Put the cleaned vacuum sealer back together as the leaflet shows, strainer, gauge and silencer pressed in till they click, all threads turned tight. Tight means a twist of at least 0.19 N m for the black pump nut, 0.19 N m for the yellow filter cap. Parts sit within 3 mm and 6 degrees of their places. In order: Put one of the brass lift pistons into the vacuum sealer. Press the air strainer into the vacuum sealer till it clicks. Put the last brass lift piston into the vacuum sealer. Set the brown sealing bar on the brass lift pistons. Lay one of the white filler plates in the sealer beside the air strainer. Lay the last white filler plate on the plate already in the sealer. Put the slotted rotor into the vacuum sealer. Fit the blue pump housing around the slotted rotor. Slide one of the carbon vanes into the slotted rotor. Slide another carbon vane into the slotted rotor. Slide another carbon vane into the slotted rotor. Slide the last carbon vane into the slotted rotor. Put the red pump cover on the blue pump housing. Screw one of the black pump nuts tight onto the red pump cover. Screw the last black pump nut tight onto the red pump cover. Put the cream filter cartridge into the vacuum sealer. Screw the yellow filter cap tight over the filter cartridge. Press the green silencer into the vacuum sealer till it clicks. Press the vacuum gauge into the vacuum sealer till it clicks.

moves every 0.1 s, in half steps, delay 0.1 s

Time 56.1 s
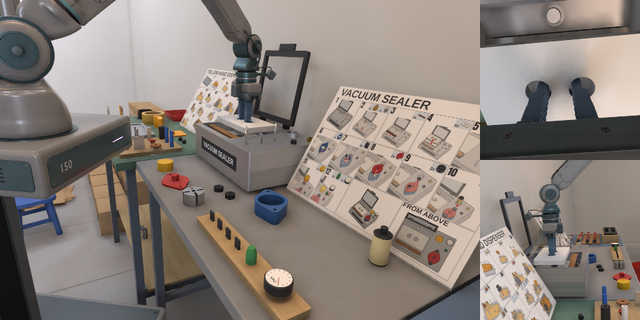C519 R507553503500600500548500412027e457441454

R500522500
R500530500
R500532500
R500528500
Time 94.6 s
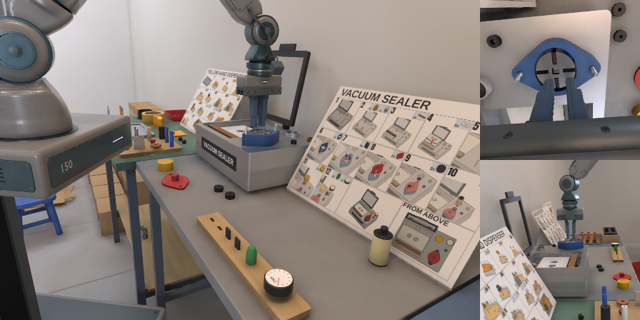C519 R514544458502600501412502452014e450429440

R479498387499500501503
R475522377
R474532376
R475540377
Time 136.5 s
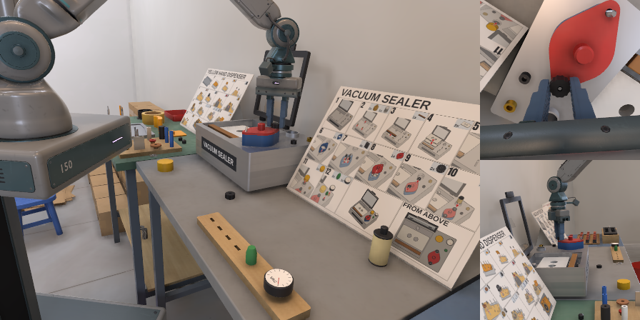C519 R527546463500600500412500548023e455438450

R499500499499522501500
hold
hold
R500500497500500500510
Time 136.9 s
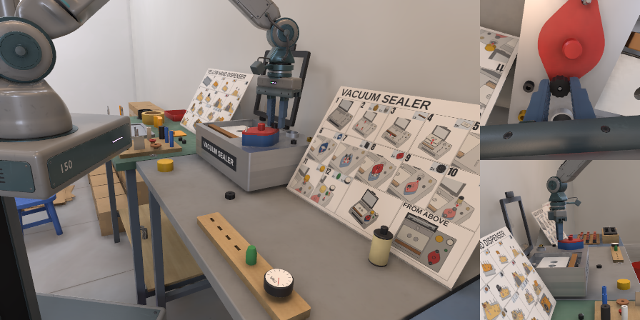C519 R527546463500600500424500565023e455438452

R500500497499496501509
R500500497499472501500
R499500501500444500500
R500498500500416500500
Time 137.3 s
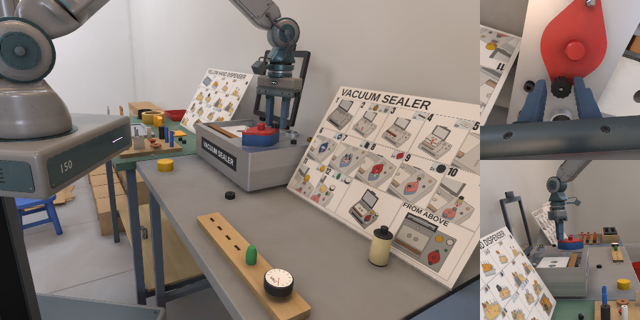C519 R528546462500600500419500559032e455438451

R499498499500398500500
R500500500500388500500
R500500500500386500500
R500500500501388501500
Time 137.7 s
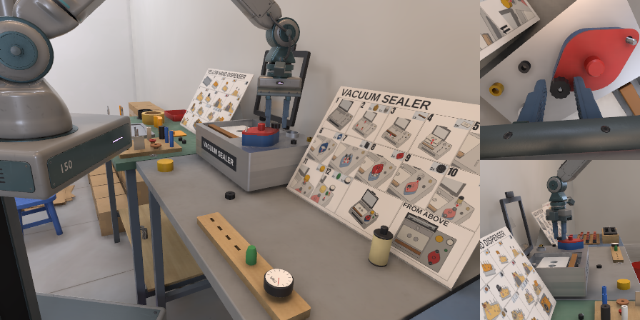C519 R527546462500600499400500494032e457437445

R500500500501388501500
R500500500500388500500
R500500500501388499500
R499500501501388501500
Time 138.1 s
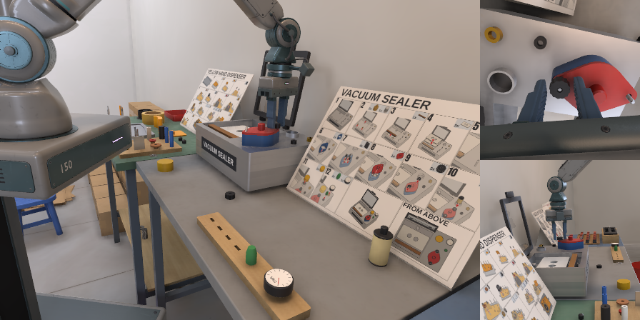C519 R528546462500600500437500422032e460436438

R500500500500388500500
R500500500500386500500
R499500499500386500500
R501500499500388500500e516508458
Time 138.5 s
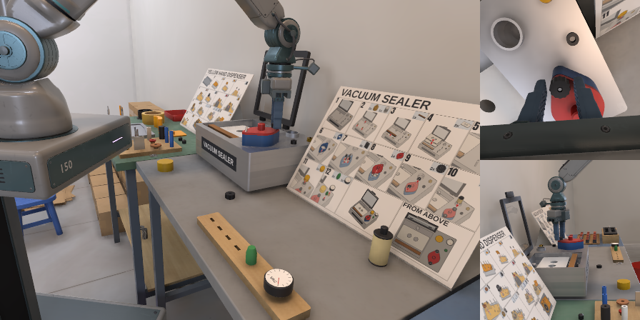C519 R527546462501600500514500401032e462437431

R500500500500388500500
R500500500501388501500
R499500501501388501500
R500500500500388500500
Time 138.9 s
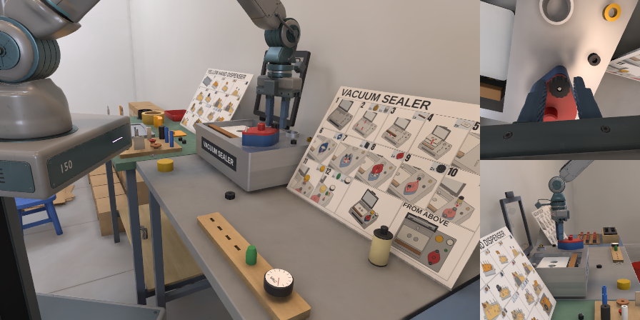C519 R528546462500600500582500443032e466439423

R499500499500388500500
R499500499500388500500
R500500500501386499500
R500500500500386500500
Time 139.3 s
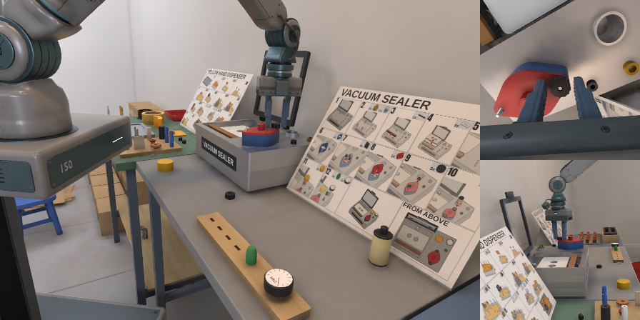C519 R528546462500600500598500521032e468441416

R500500500500390500500
R500500500501398501500
R499500499501408501500
R500500500500432500500
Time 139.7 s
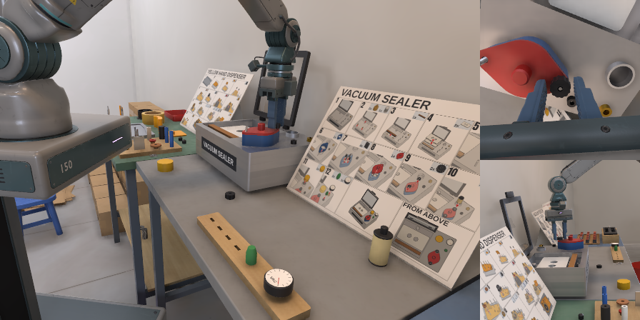C519 R528546462500600500553500585032e471445409

R500500500500456500467
R500500500500478500500
hold
hold
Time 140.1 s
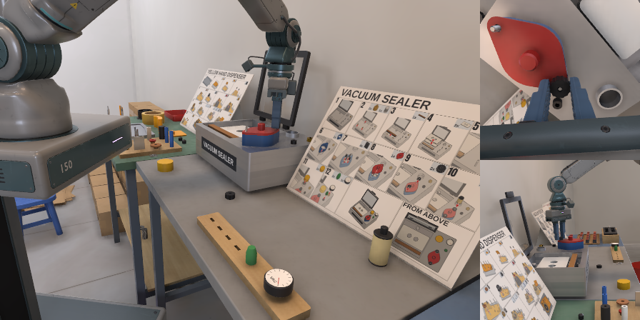C519 R528546462500600499519501598023e473447407

R499500499500506500500
R500500500500528500500
R500500500500556500500
R500500500500584500500
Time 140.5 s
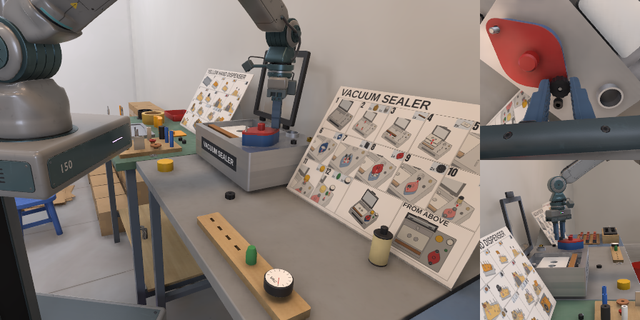C519 R528546462500600499526501597023e472447408

R499500499500602500500e488482522
R499500499500610500500
R499500499499612499500
R500500497499614499500
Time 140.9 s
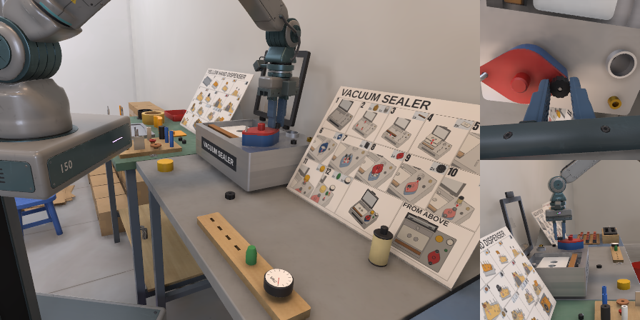C519 R528546462500600500582500558023e470443412

R500500497500614500500
R499500499500614500500
R499500499499612501500
R499500499499612501500
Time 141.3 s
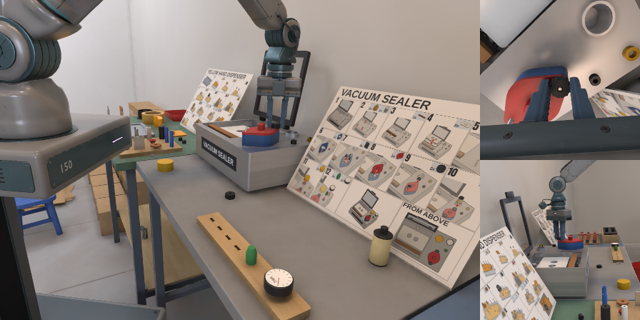C519 R528546462500600501598500479023e467440420

R499500499499612501500
R499500499499614501500
R499500499499614501500
R499500499499612501500
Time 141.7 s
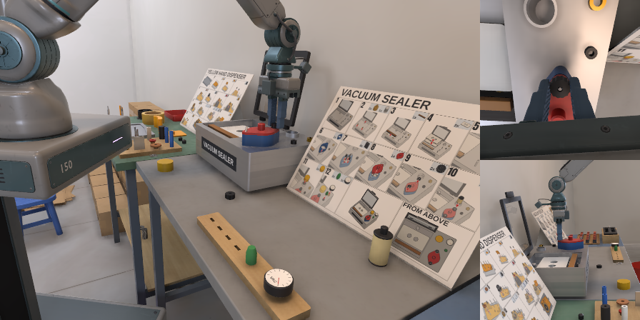C519 R528546462501600500551500414023e464437427

R499500499499612501500
R499500499500612500500e490498528
R500500497500614500500
R499500499499614501500
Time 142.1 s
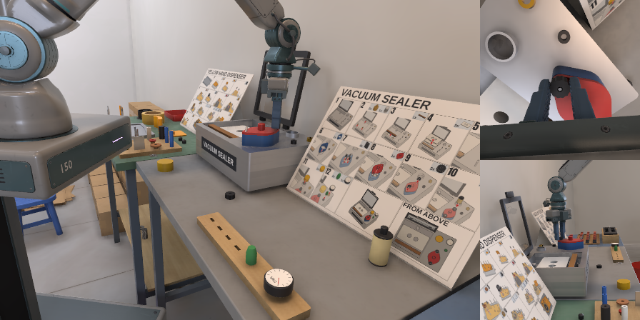C519 R528546462501600500472500404023e461436434

R499500499499612501500
R499500499499612501500
R499500499497612500500
R499500499497612500500
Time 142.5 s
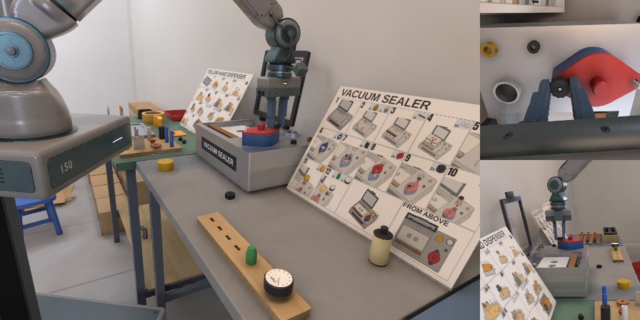C519 R527546462500600500410500456023e459436441

R499500499499612501500
R499500499500604500500
R500500500500592500500
R500500500499568501500
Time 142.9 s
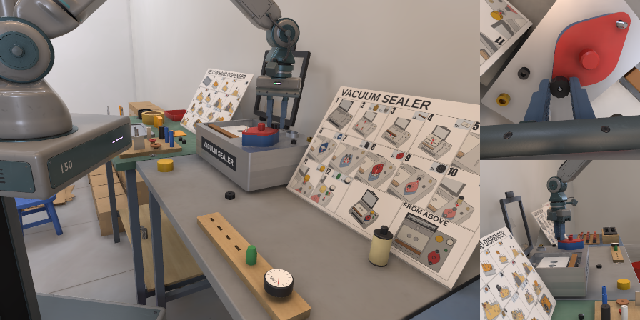C519 R527546462500600500406500534023e456437449

R501500499499544501500
R501500499500522500500
hold
hold
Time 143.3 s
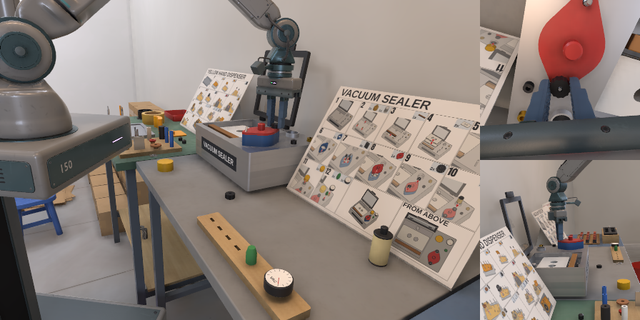C519 R527546462500600500424500565023e455438452

R501500499500500500510
R501500499500496500500
R500500500500472500500
R499500501501444499500
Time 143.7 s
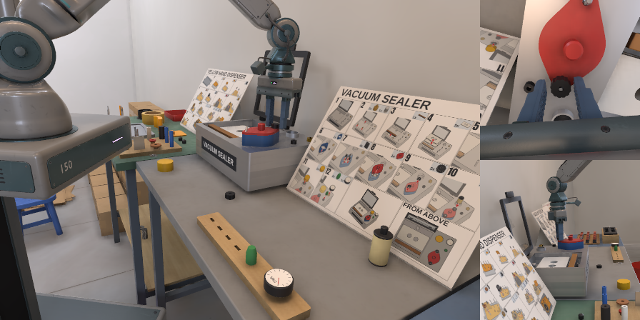C519 R528546462500600500424500565033e455439452

R499500499501416499500
R499500499500398500500
R500500500500388500500
R501498501500386500500
